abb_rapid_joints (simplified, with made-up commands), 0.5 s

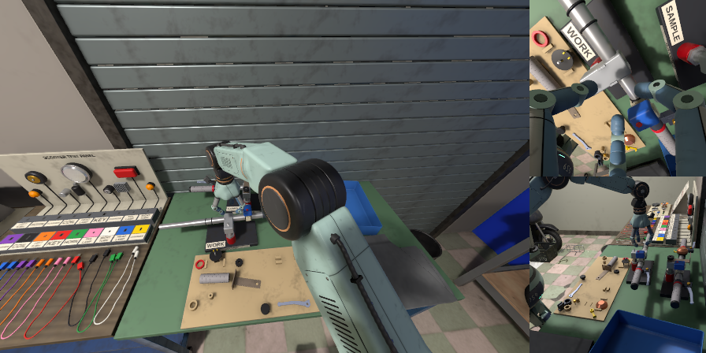R joints -32 42 64 -4 67 90, 523 329 192, -1 0 -100, 54 -84 0, 48, tips 0 -35 145, 26 15 145, -26 15 145. Torso joints 279. Base. Camera 57 208 740, 77 -2 -64, -3 -100 0
MoveAbsJ [-31.9,42.3,64.1,-4.1,67.5,90.3], v10, fine, tool0;
g_MoveTo 47.7;
Set_thumb [0.0,-34.7,145.3];
Set_index [26.2,15.2,144.8];
Set_middle [-26.4,15.4,144.7];
Set_torso [279.0];
Set_base [0.0,0.0,0.0];

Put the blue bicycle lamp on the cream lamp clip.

MoveAbsJ [-33.3,43.6,61.7,-4.7,69.0,88.0], v40, fine, tool0;
g_MoveTo 61.9;
Set_thumb [0.0,-38.7,146.3];
Set_index [33.7,19.5,146.5];
Set_middle [-34.0,19.8,147.0];
